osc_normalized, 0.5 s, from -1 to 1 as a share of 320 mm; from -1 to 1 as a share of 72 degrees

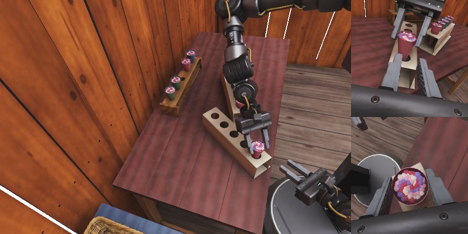R 379 -120 150, -5 60 -80, 100 8 0, 50. L 333 -15 170, 33 -92 -21, -94 -33 -2, 24. Base. Camera 684 294 899, -5 -66 -75, -97 22 -12

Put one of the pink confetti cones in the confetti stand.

[-0.001, 0.000, -0.072, 0.001, 0.001, 0.001, -0.15, 0.000, 0.000, 0.000, 0.000, 0.000, 0.000, 0.56, 0.000, 0.000, 0.000]
